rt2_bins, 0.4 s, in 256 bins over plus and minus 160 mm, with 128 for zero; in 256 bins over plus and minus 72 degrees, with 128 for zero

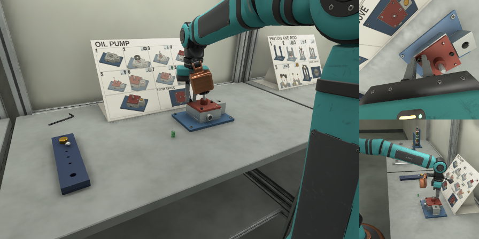R 598 -314 76, 0 0 -100, -69 -72 0, 15. Camera 120 297 375, 59 -67 -45, -74 -67 3

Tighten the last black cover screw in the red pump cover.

0 128 128 128 128 128 107 254
